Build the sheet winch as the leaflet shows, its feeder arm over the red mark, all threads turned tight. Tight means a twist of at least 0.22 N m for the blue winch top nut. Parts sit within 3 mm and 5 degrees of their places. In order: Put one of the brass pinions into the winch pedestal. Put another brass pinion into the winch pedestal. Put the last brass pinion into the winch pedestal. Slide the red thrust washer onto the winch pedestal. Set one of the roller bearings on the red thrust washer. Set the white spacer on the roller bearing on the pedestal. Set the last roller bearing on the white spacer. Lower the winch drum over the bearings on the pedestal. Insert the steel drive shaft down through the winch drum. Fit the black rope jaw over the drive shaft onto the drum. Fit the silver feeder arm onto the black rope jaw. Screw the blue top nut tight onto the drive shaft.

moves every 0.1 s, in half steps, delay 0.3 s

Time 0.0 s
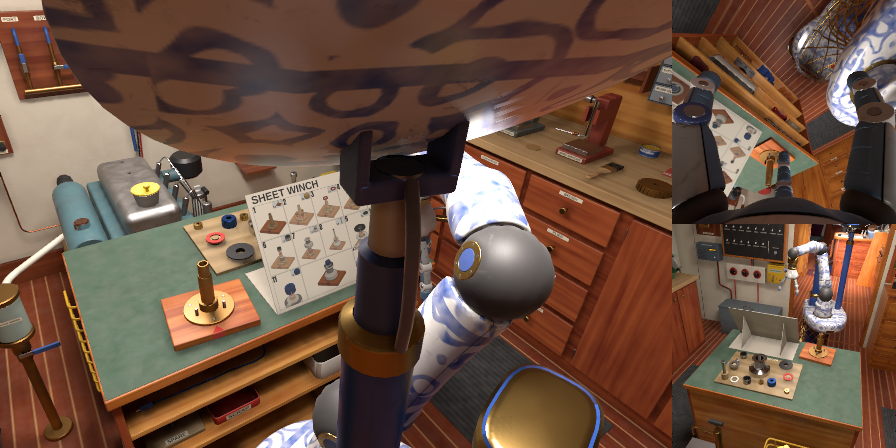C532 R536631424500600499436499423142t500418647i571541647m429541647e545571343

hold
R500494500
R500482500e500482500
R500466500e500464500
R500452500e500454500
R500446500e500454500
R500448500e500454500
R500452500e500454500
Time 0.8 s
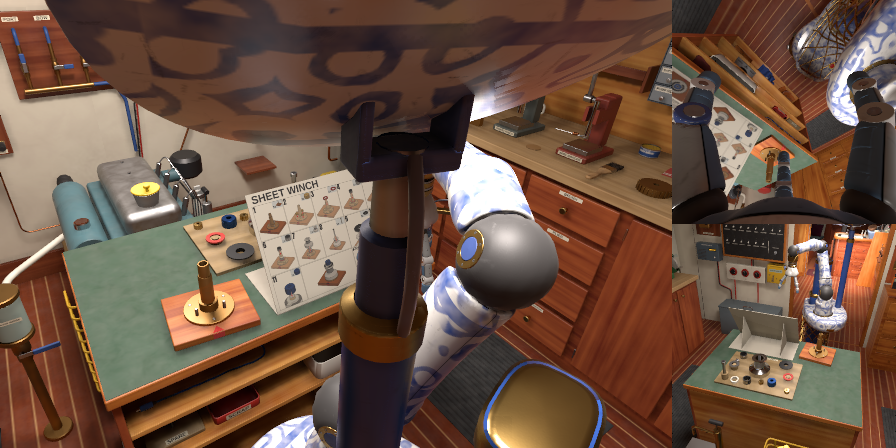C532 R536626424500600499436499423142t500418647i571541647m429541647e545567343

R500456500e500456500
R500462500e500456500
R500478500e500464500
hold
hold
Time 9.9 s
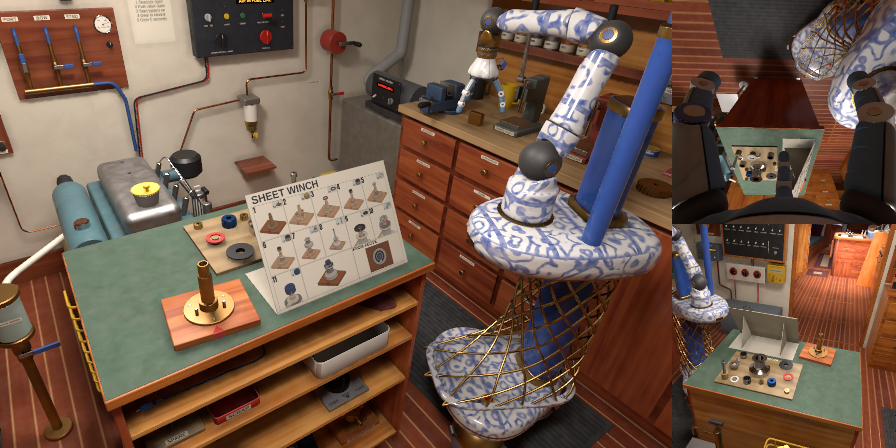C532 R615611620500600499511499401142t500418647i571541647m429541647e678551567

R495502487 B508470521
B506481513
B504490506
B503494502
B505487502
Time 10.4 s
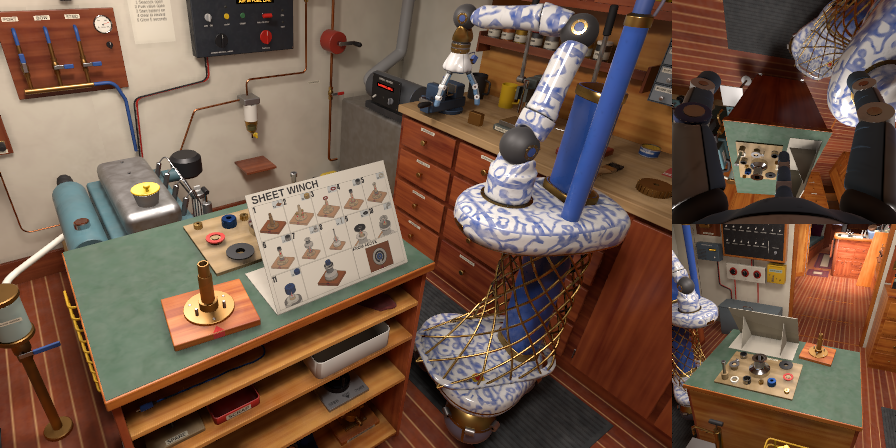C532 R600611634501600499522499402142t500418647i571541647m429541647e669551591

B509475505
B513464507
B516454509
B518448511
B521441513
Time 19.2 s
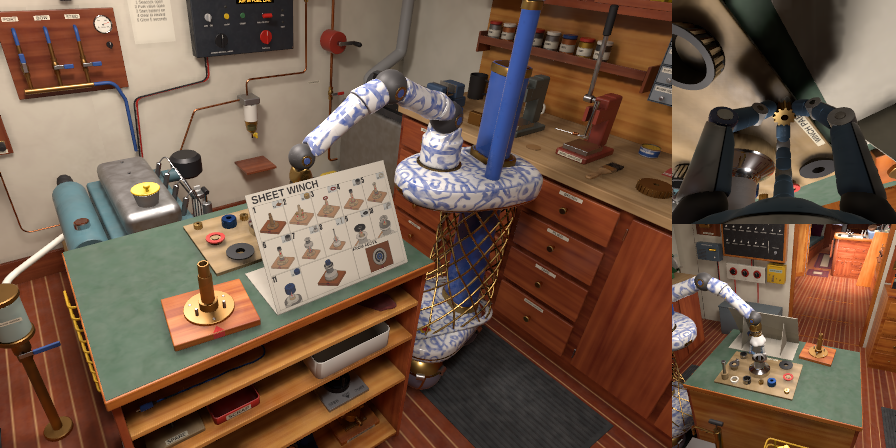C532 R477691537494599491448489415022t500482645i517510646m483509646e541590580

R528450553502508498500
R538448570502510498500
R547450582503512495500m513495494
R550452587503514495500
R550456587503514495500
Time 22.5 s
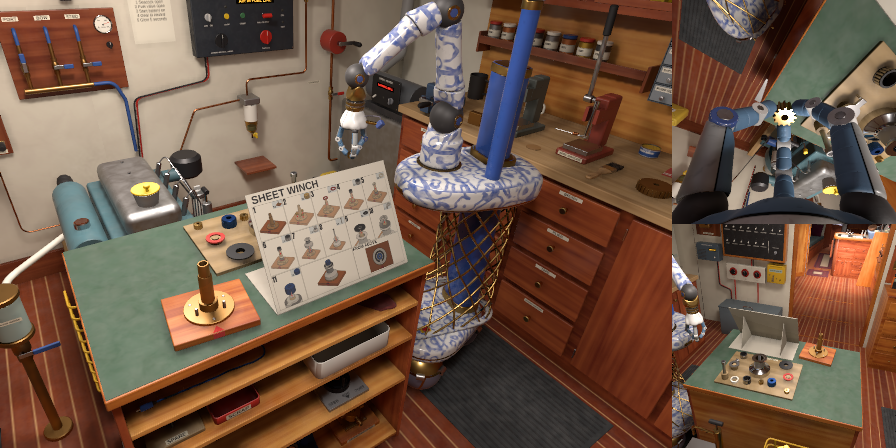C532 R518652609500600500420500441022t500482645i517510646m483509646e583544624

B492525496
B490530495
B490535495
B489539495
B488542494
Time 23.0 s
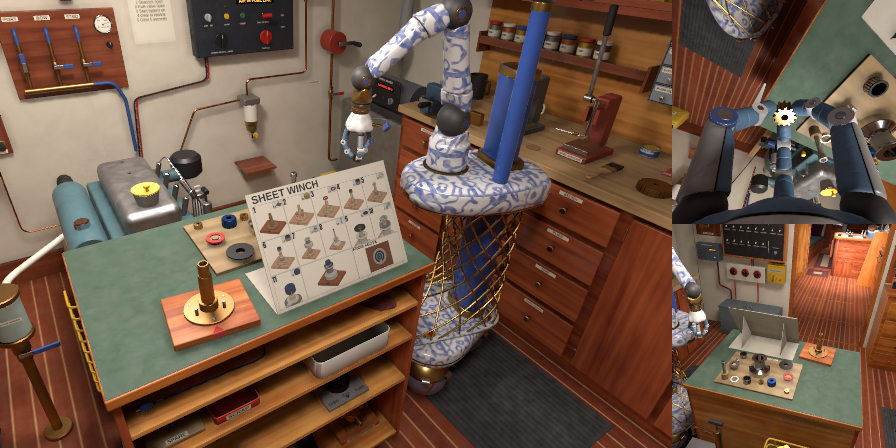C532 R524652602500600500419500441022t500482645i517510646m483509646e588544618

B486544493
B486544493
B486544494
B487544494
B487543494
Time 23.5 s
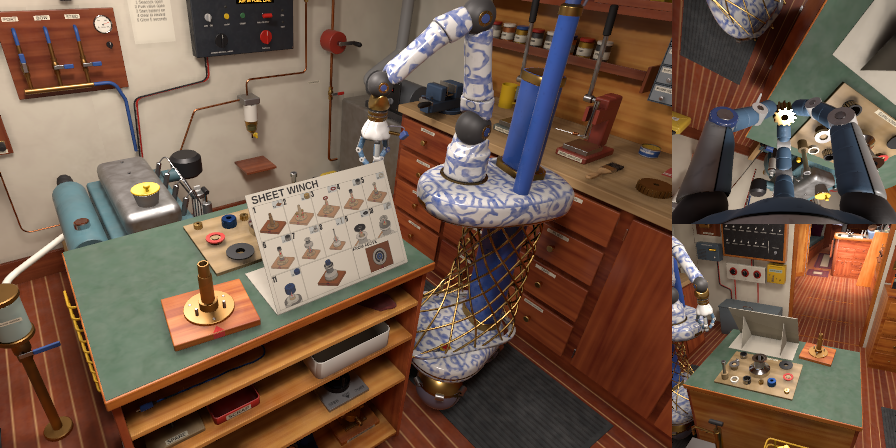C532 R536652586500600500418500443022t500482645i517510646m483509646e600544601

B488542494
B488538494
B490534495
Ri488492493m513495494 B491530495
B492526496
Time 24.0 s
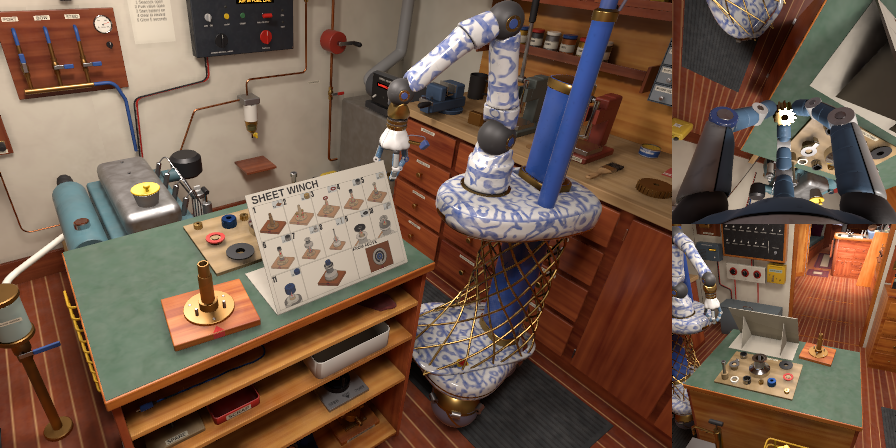C532 R548652568499600500417500445022t500482645i517510646m483509646e613544582

B493520497
B495514498
B498508499
B499504499
B500505497
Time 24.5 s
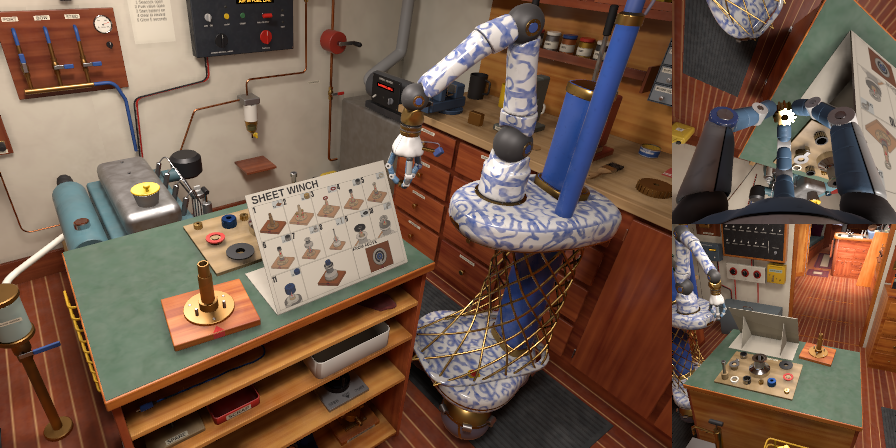C532 R556652558499600500416500446022t500481645i517509646m484510646e621544569

B499511493
B498518489
B497525485
B496531481
B496536477
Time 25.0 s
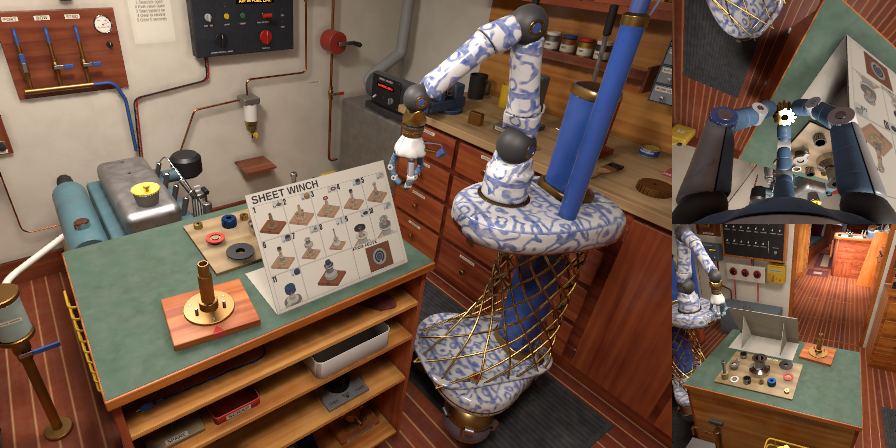C532 R557652556500600500415500447022t500481645i517509646m484510646e623544566

B496539474
B496544472
B495546471
B494548470
B493548470
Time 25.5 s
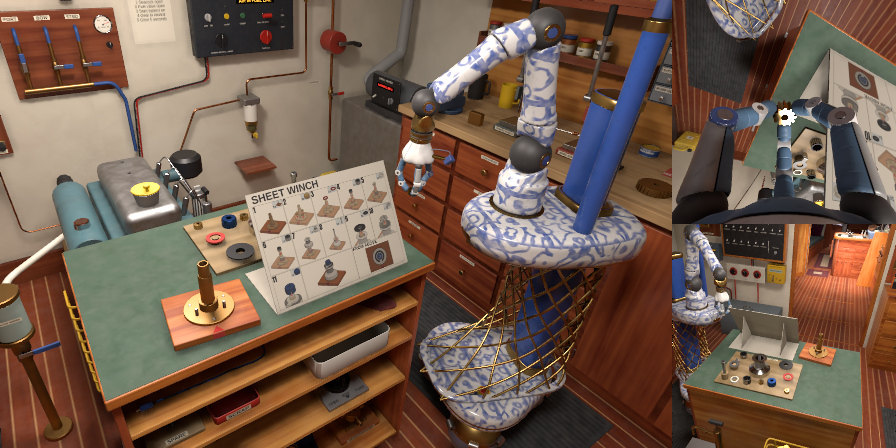C532 R561653545500600501411500454022t500481645i517509646m484510646e628544552

Rt500508497i487494494m512494494 B494548469
B495547469
B496547470
B497544473
B497540475
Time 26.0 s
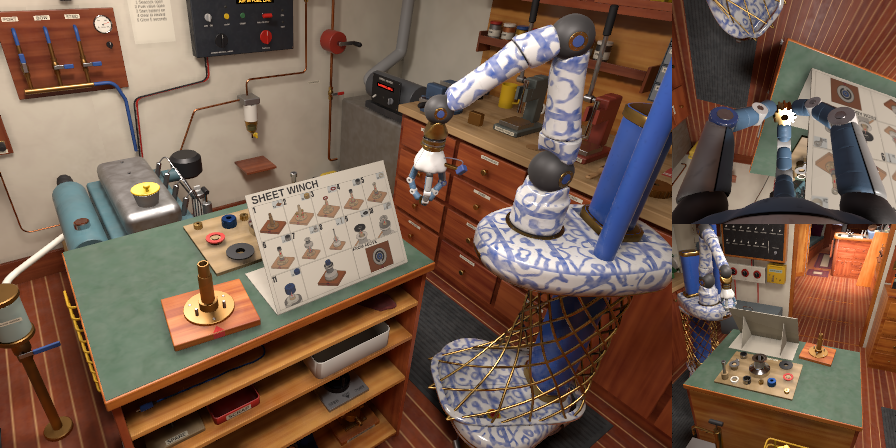C532 R567652532499600500407500464022t500481646i517509646m483509646e637544534

B497534478
B497529481
B497523485
B498517490
B498510494
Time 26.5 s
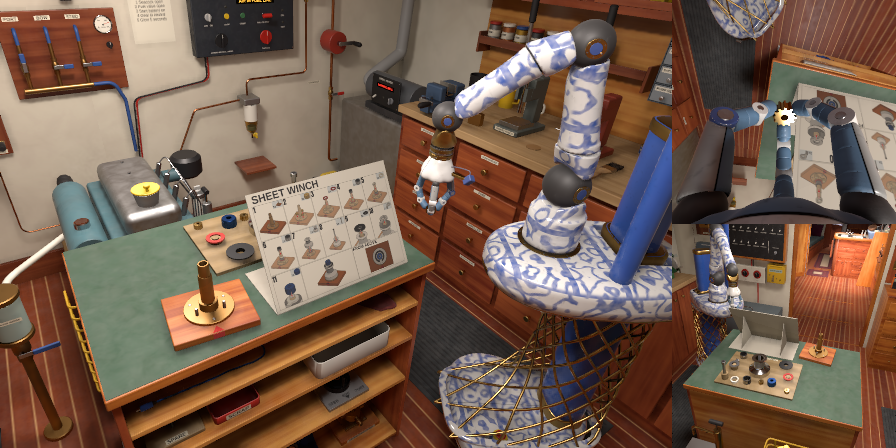C532 R570652520500600500404500473022t500481646i517510646m483509646e640544515

B500505497
B504508498
B510517497
B515529495
B521538494
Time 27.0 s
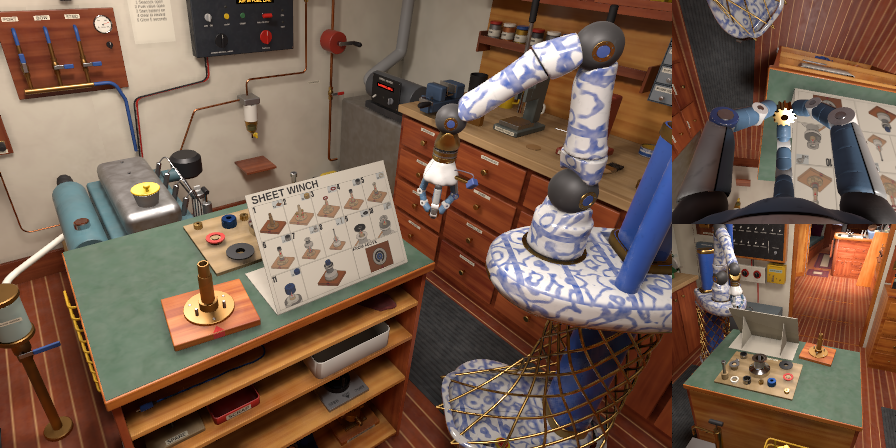C532 R571652516500600500403500476022t500481646i517510646m483509646e640544508

B526547492
Ri488492494m513495494 B529553490
B531557489
B533558489
B533557490
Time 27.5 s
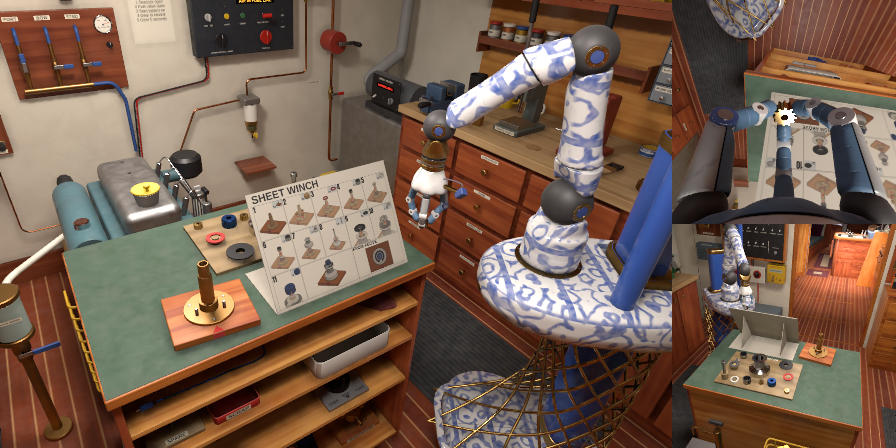C532 R560652501500600500402500478022t500481646i517510646m483509646e631544493

B530556491
B528554492
B525543494
B522535494
B515526494
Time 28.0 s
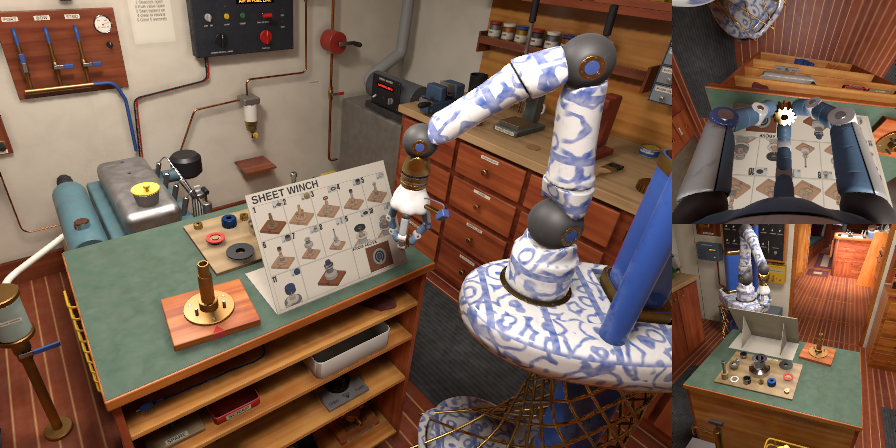C532 R546651475498600501402498482022t500481646i517509646m484509646e614543465

B508516496
B503507498
B506506499
B512512498
B521520496
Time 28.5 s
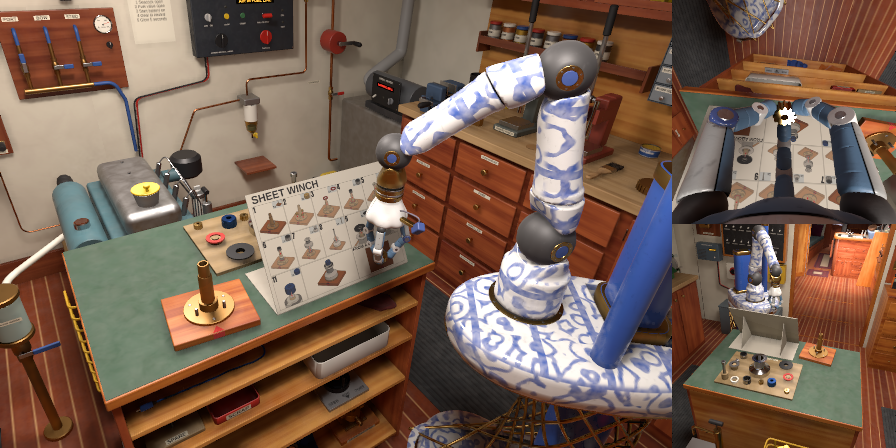C532 R531653465500600501401500483022t500481646i517509646m484509646e597544449

B528527495
B534532494
Rt500509496i487494494m512494495 B539537493
B543540492
B545542491
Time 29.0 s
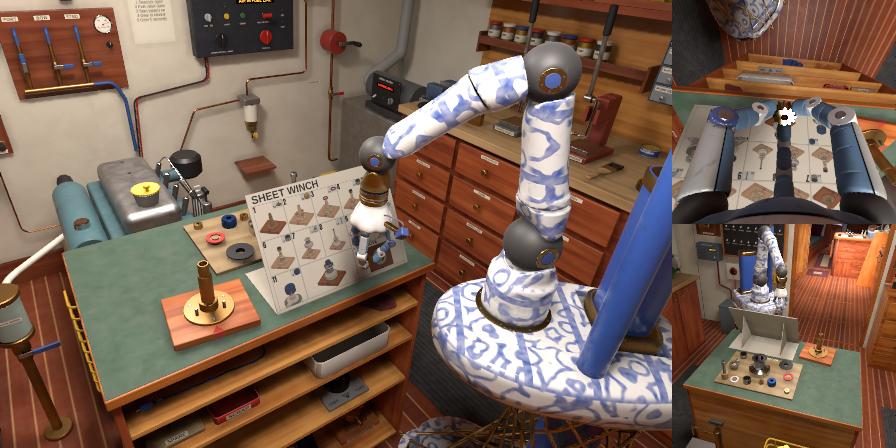C532 R521653459500600500401500484022t500481646i517509646m484509646e588544443

B545542491
B545542492
B543540493
B539536493
B533531494
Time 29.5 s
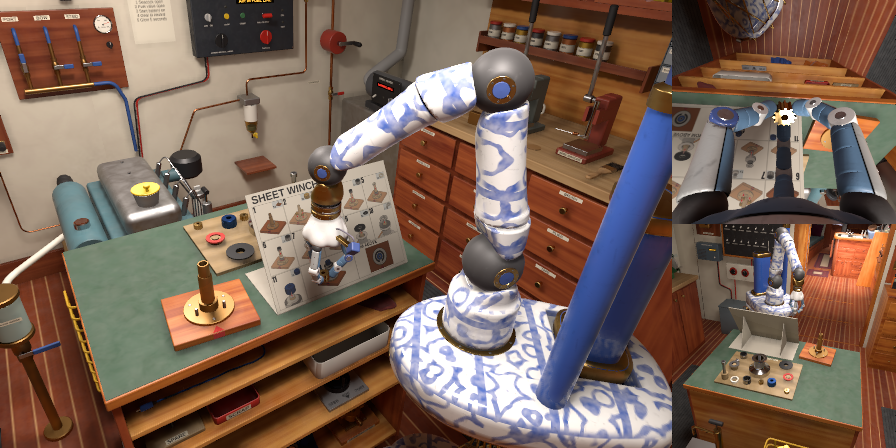C532 R499653446500600500401500487022t500482646i517510646m483509646e564544427

B527526495
B520519496
B513512497
hold
hold
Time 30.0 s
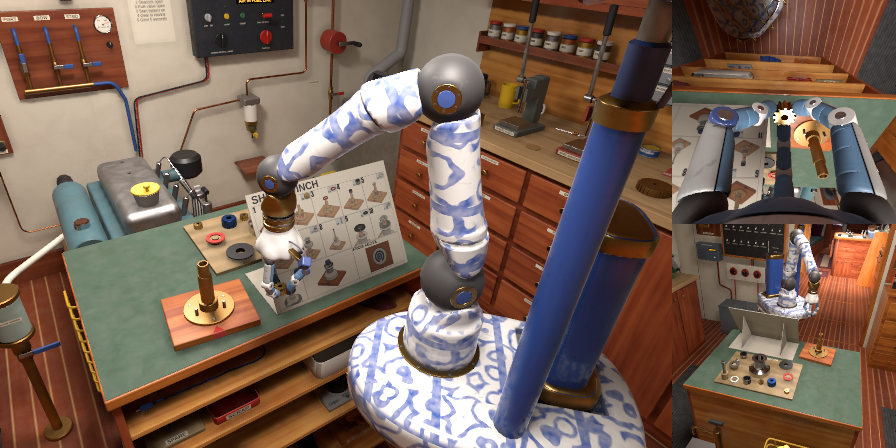C532 R476653433500600500401500490022t500482646i517510646m483509646e542544414

hold
hold
R497500500
R494502505
R487508512500502503500
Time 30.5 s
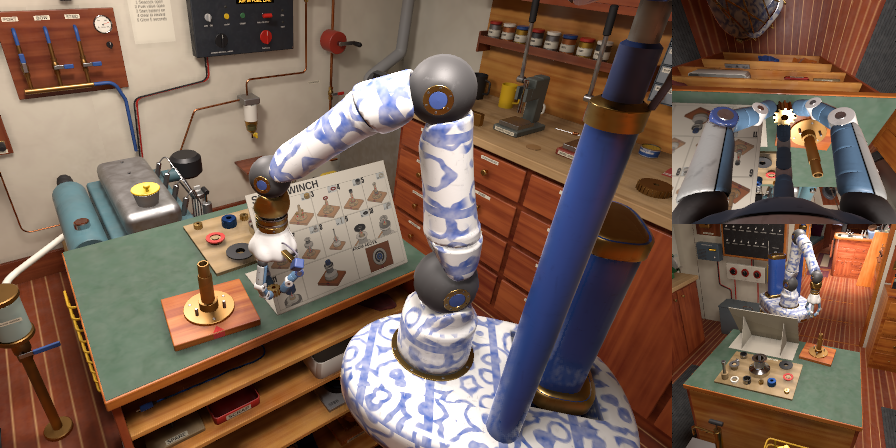C532 R474653432500600500401500490022t500482646i517510646m483509646e538544412

R475516523500504506500
R462524536500506508500
R446534548501508513500
R434542556501508516500i488492494m513495493
R429548561501510516500
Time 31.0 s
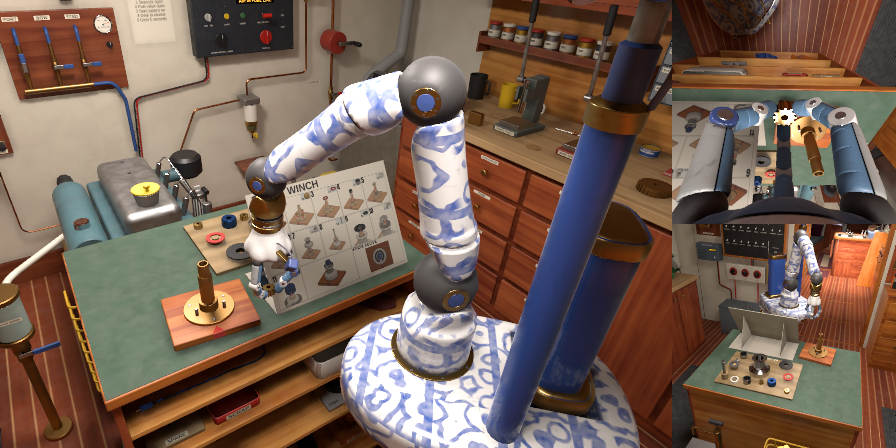C532 R470655435497600500400497492022t500482646i517510646m483509646e534545412

R431550561500510514500
R436550557500510514500
R443548550500508514500
R455544540501506513500
R466538529500506511500
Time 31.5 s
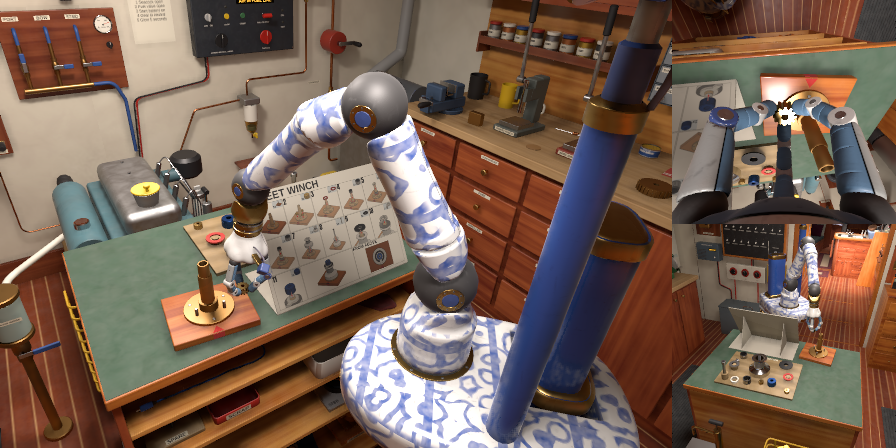C532 R453667450486599501401486500022t500482646i517509646m484509645e516551415

R480526516
R491518508
Ri487494494m511494495
R500502500
R500498500501500501500
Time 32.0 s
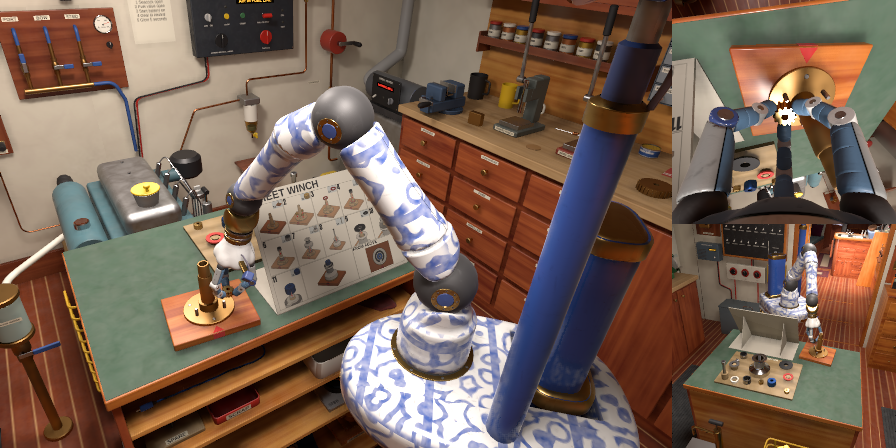C532 R443677458478598501402478505022t500482646i517509646m484510645e504559423

hold
hold
hold
hold
hold
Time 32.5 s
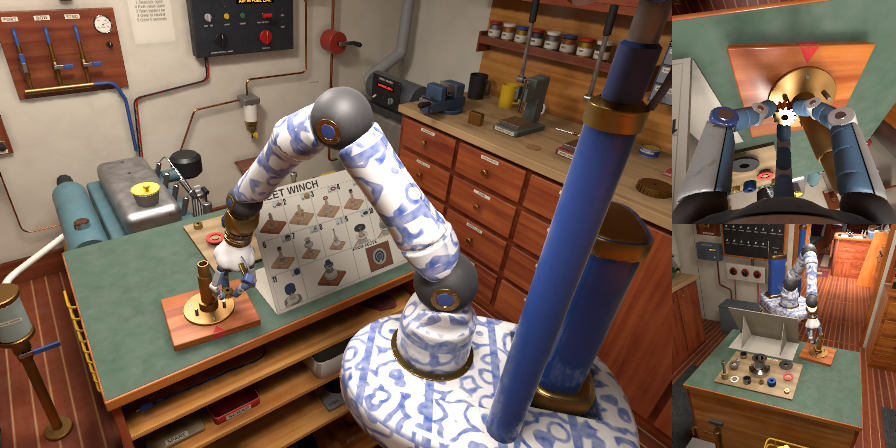C532 R443677458478597501403478505022t500482646i517510646m483509646e504559423

R501498501
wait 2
R500498500
hold
R497500500
R494502500i488493494m513495494
R490504498
R490506498
R492508500
R494510500
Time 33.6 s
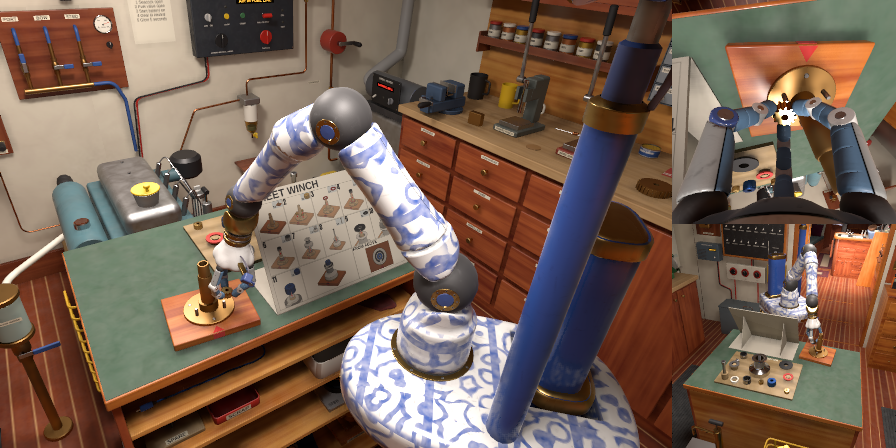C532 R442678458478597501403478505022t500482646i517510646m484509646e504559423

R497510500
R500510500
R500510500
R500512500
R499512499
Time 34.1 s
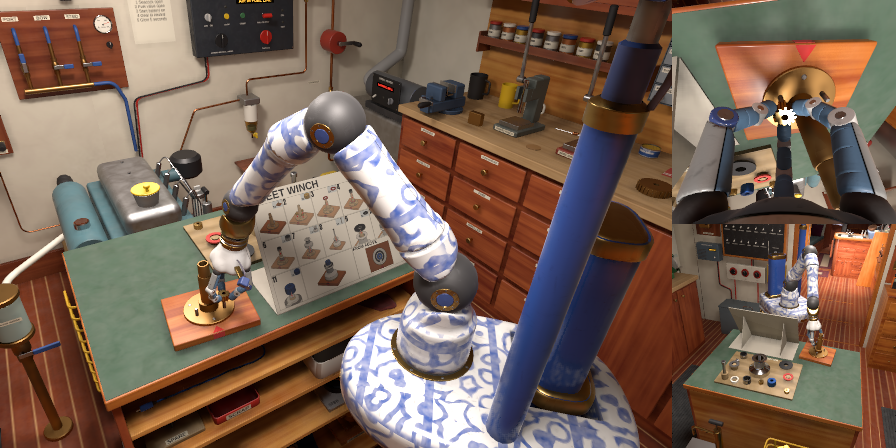C532 R441680458478597502403478505022t500482646i517510646m484509646e501561424

R500512500
R499510501
R499510501
R499510499
R499512499
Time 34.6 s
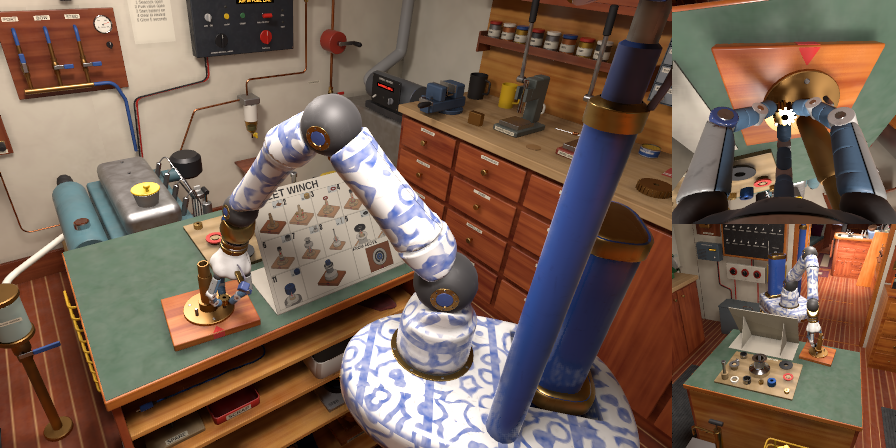C532 R441683458478598502403478505022t500482646i517510646m484509646e500563425

R500512500
R500512500
hold
hold
R500500500
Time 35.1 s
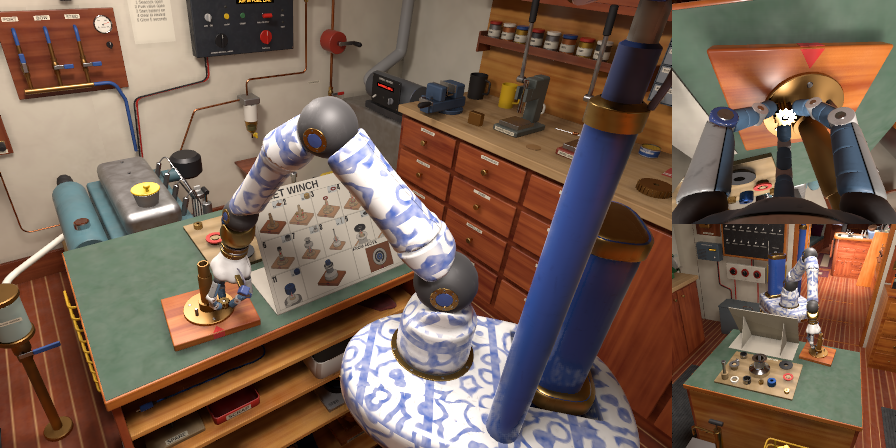C532 R440686458478598502403478505022t500482645i517510646m484510646e499564426

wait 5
Rt500506498i490494495m510495496
Rt500502499i496498498m504498498
Rt500499500i501500500m499500500
Rt500499500i501501500m499501500
Rt500498500i501501500m499501500
Rt500497500i501501500m499501500
Rm499501499
Ri501500500
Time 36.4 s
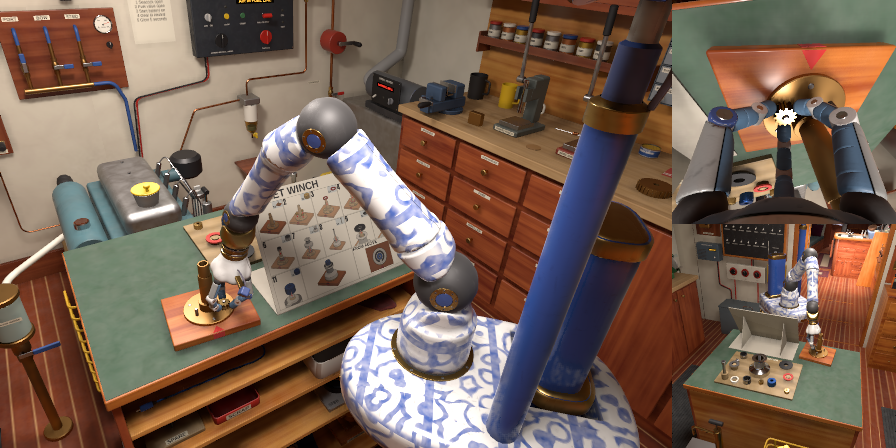C532 R440686458478598501403478505025t500481645i518511646m482511646e498564426

R500498500t500498501
R500492500t500498501
R500482500t500498501
R504470496m499500501
R513464491499500499500t500498501i502501500m498501501
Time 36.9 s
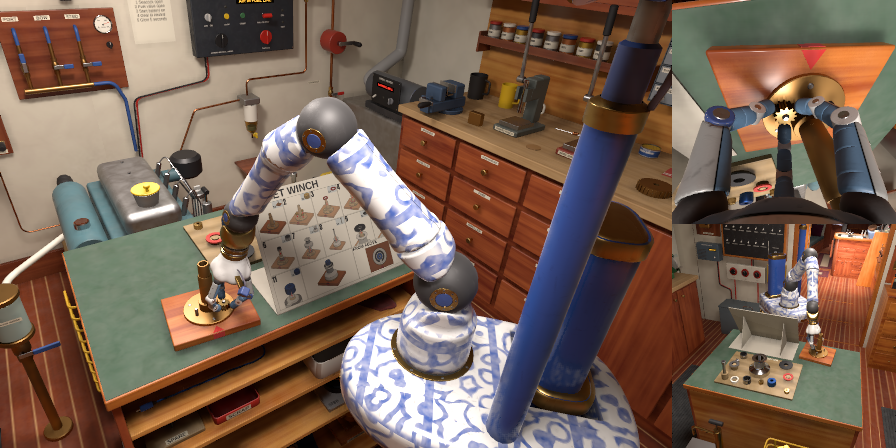C532 R440686458478598501403478505029t500479645i520512646m481512646e498564426

R532464476499500496500t500497501
R551468461499500490500
R570472446499500487500m499500500
R583476436500500486500
R589480434499500484500
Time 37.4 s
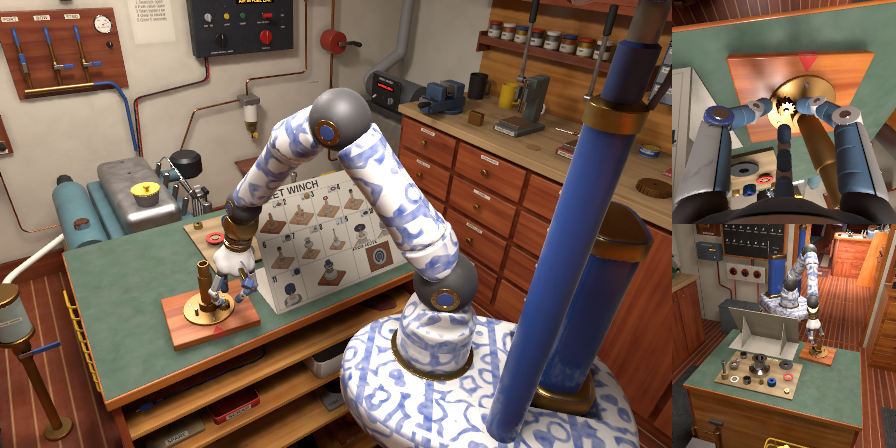C532 R445678455479598501402479505033t500476647i521512646m479513646e503559423

R589484431498500486500
R586488434498500486500
R580490439498500486500
R565494450499500487500
R551496461499500490500
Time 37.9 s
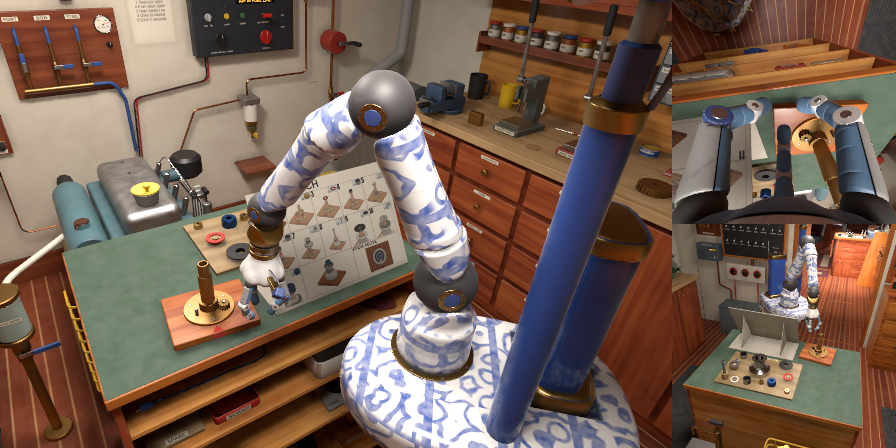C532 R467673438490600500401490505034t500475647i522512646m478512646e518550413

R535498473499500493500
R523498484
R512500492499500496500
R503500497500500497500
hold
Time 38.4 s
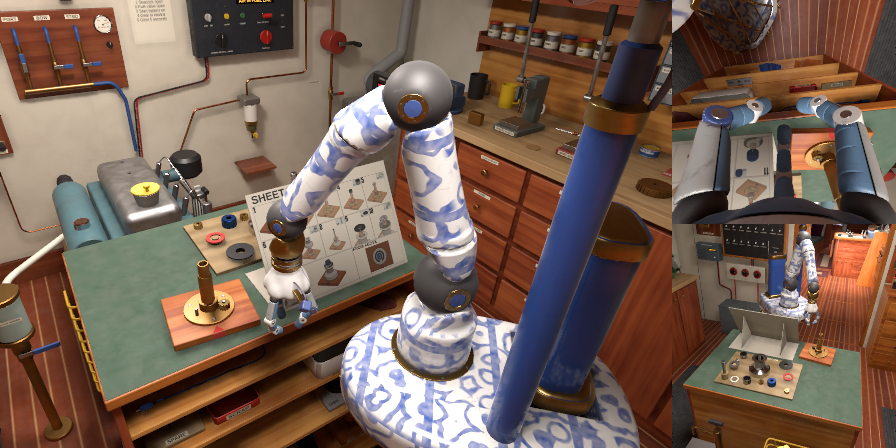C532 R481672428498600500400498505034t500475647i522512646m478512646e530546410

hold
hold
B498498500
B493493501
B487487501
R504498502 B482481502
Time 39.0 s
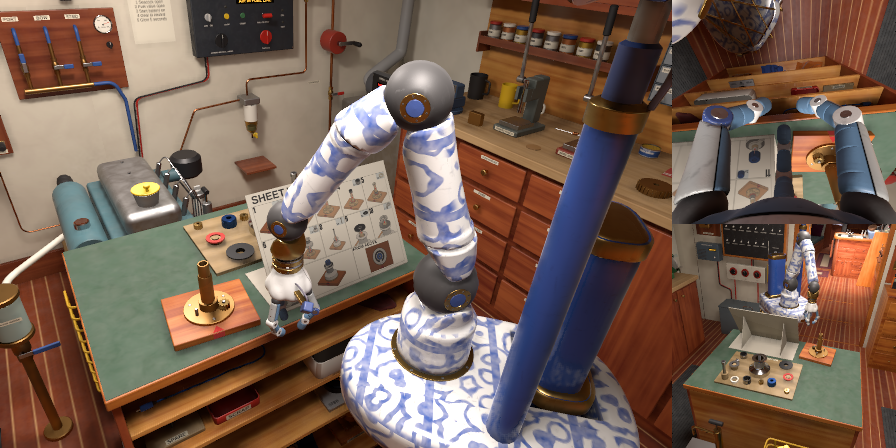C532 R482672427500600500400500505034t500475647i522512646m478512646e530546410

B477476503
B473473503
B470469503
B467466504
B465463504
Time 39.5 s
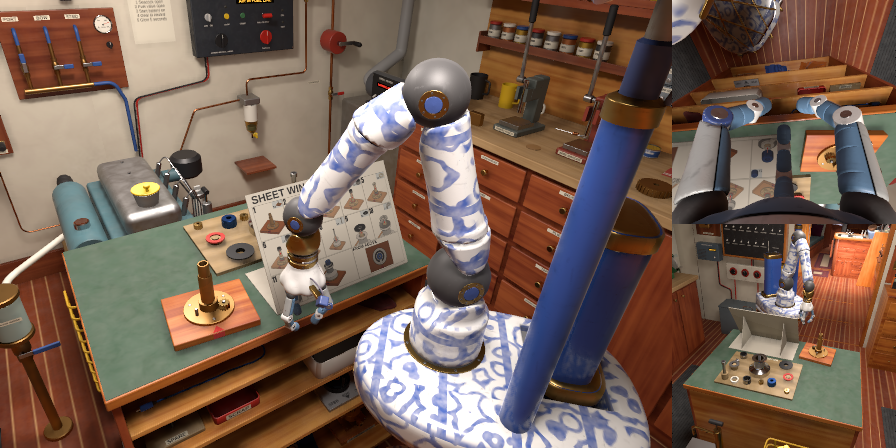C532 R490672432500600500400500504034t500475647i522512646m478512646e539546415

B463463504
B463462504
B464463504
B466464504
B468467504
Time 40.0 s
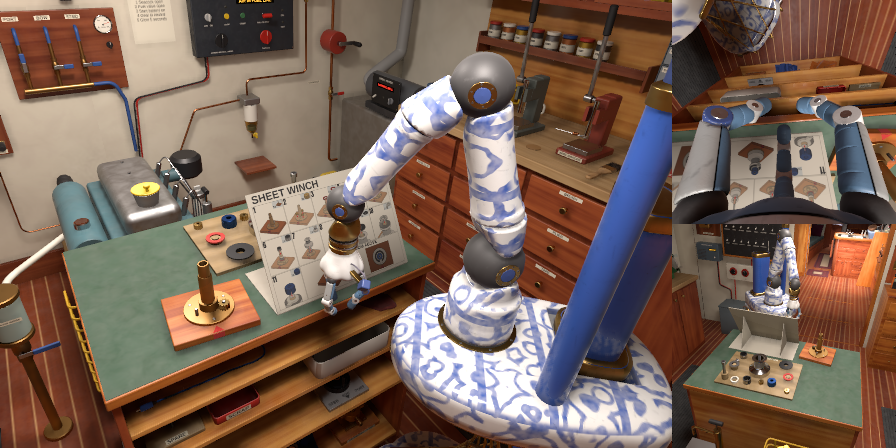C532 R510672445500600500400500503034t500475647i522512646m478512646e559546429

B470470503
B474474503
B479479502
B485484502
B490490501
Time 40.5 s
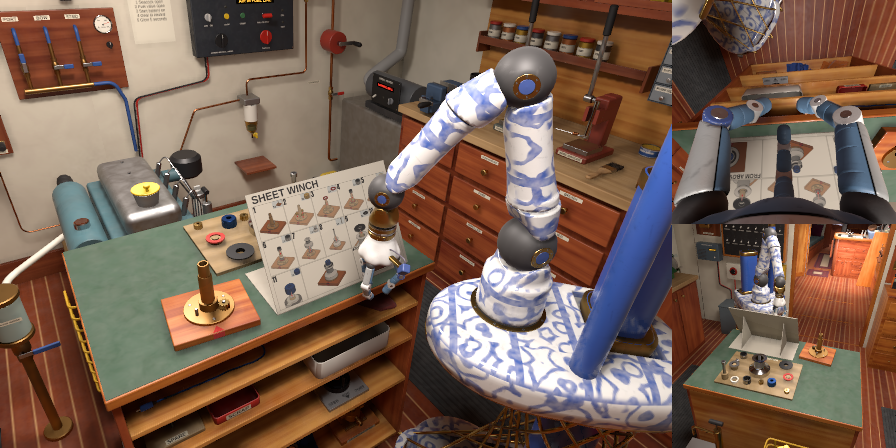C532 R531672458500600500400500502034t500475647i522512646m478512646e580546443

B495495501
B497496500
B497492500
B493485501
B490478502
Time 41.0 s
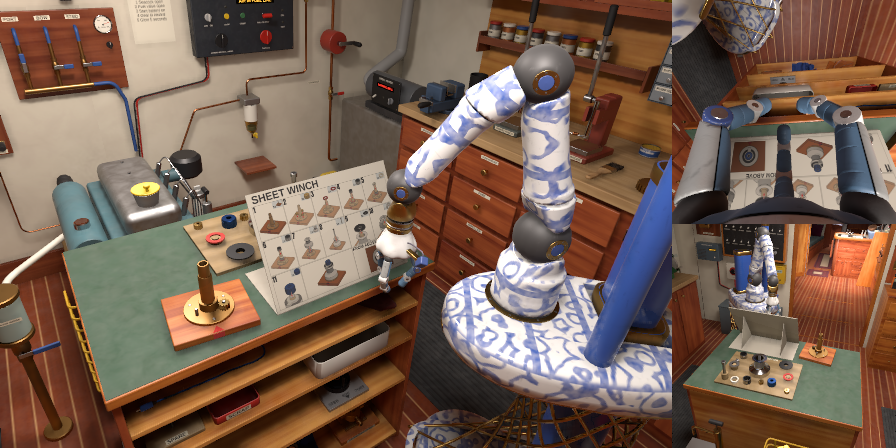C532 R539672464500600500400500501034t500475647i522512646m478512646e588546448

B487472503
B484467503
B482463503
B481459503
B479455504
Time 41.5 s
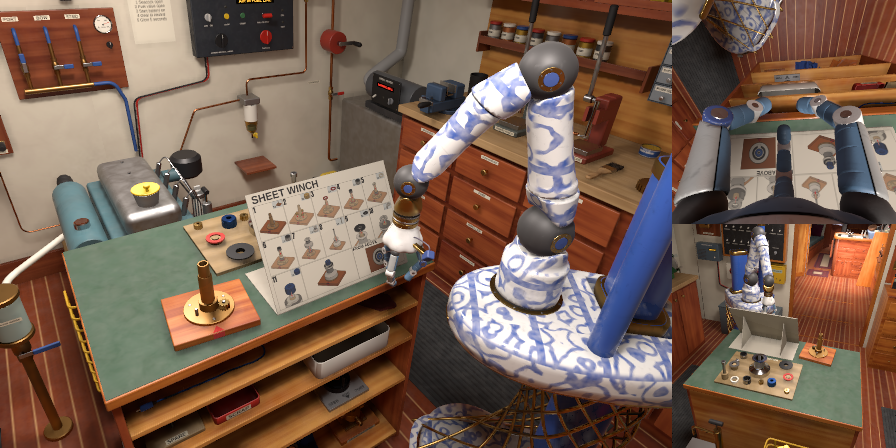C532 R543672470500600500400500501034t500475647i522512646m478512646e594546456

B481451508
B481447511
B481446512
B480451507
B476460498
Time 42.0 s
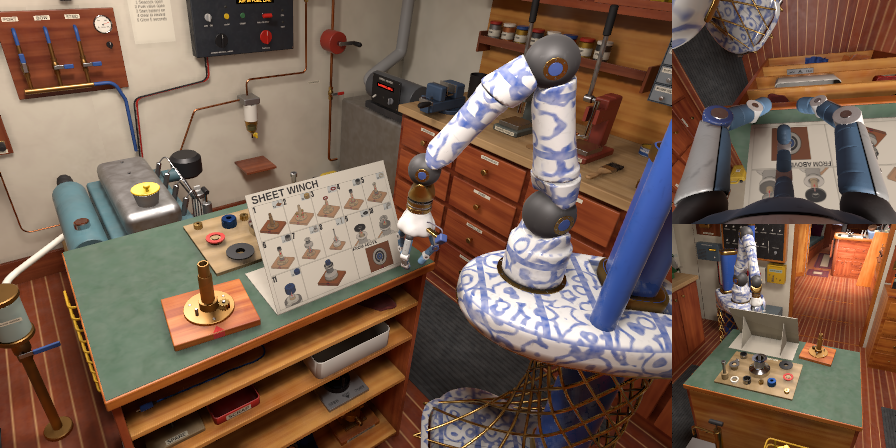C532 R555672489501600500400501501034t500475647i522512646m478512646e609545474

B479466499
B484471501
B488477502
B491483502
B494487501
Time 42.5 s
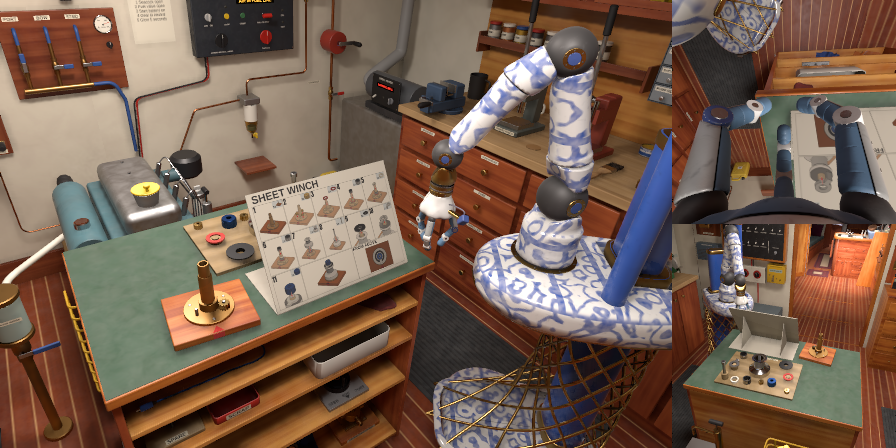C532 R571671510500600500400500498034t500475647i522512646m478512646e624545498

B497494501
B500495502
B504488505
B507475510
B510463514
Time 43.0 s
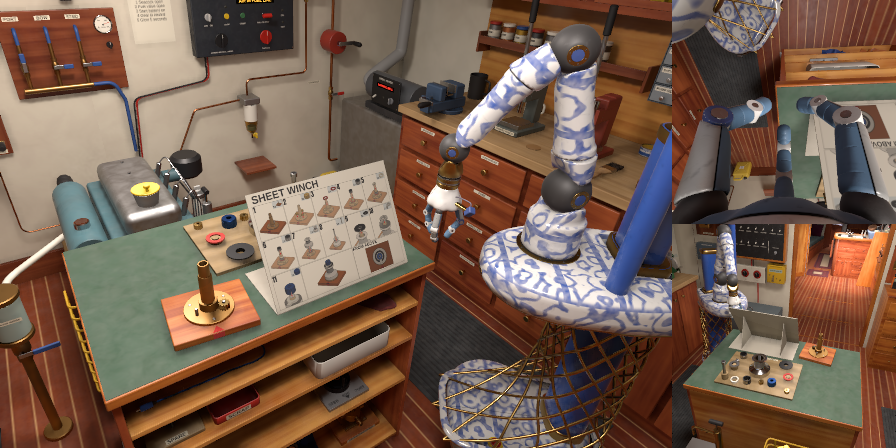C532 R577671517500600500400500498034t500475647i522512646m478512646e629545506

B513453518
B516445522
B518439525
B519436525
B519436525
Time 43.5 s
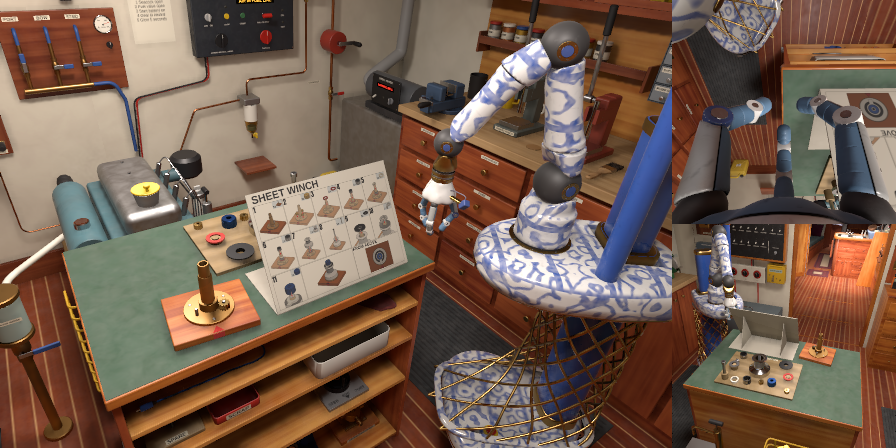C532 R574671528500600500400500494034t500475647i522512646m478512646e627545519

B518439524
B516445522
B514452519
B511461516
B508473511
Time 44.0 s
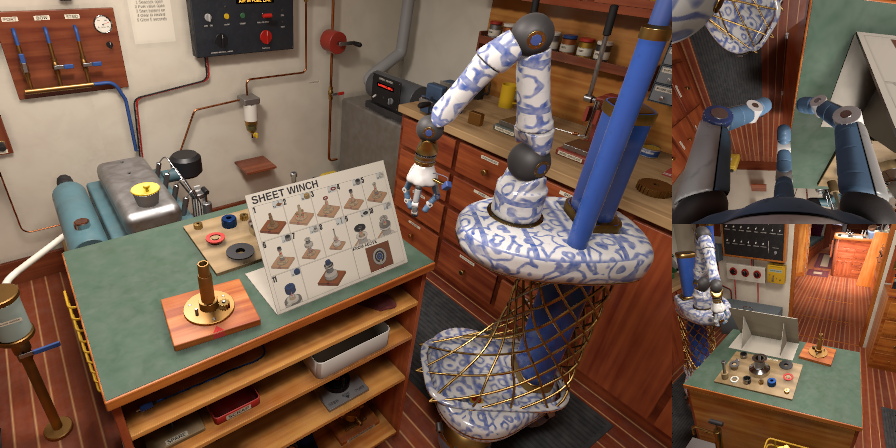C532 R566671554500600500401500485034t500475647i522512646m478512646e620545549

B504486506
B503493502
B506490501
B512479501
B519468502
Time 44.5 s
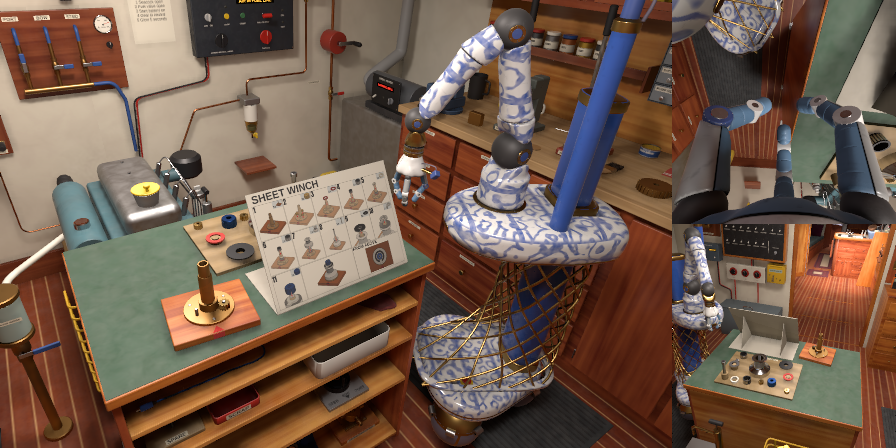C532 R561671567500600500402500480034t500475647i522512646m478512646e615545565

B525458503
B529451504
B532446504
B535443505
B535442505
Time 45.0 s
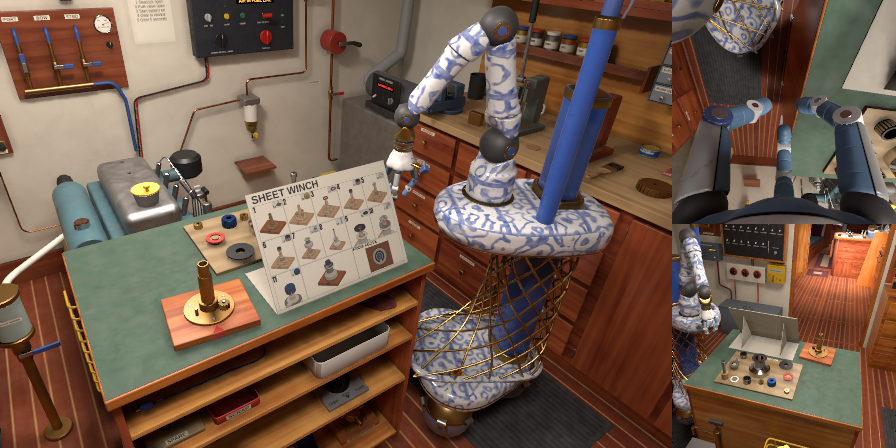C532 R553671578500600500402500479034t500475647i522512646m478512646e607545577

B534444504
B531448503
B529452504
B524461503
B519470502
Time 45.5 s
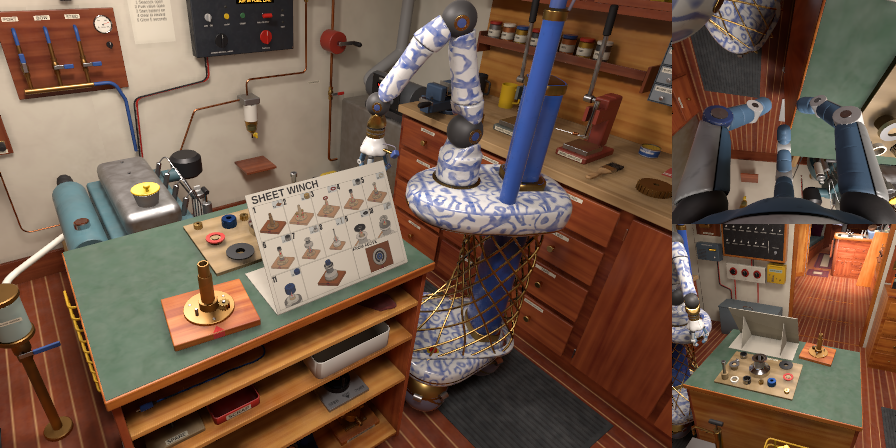C532 R534671605500600500402500478034t500475647i522512646m478512646e588545604

B512481501
B506491501
hold
hold
hold
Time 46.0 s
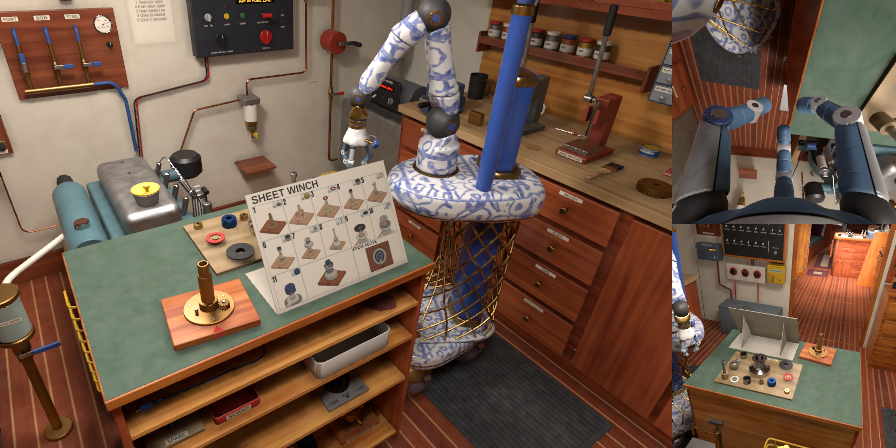C532 R521671622500600500403500477034t500475647i522512646m478512646e575545622

hold
hold
hold
R502502504 B502501500
B510504499
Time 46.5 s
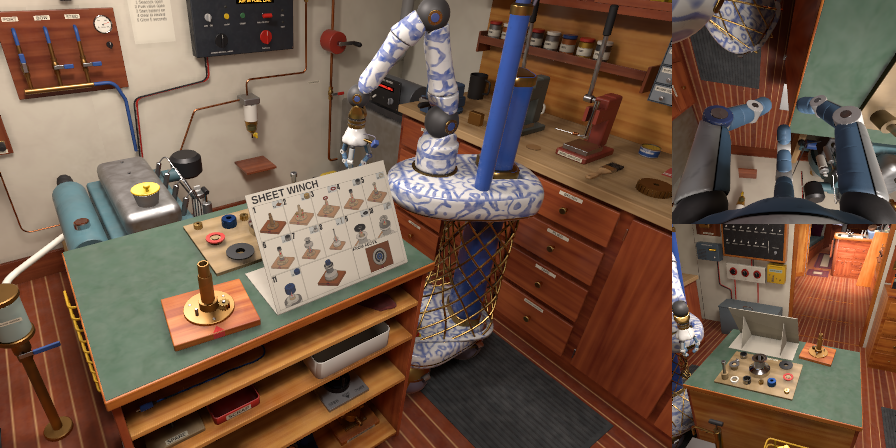C532 R521671622500600500403500477034t500475647i522512646m478512646e575545622

B520509498
B528513497
B529514498
B524511498
B513506499
hold
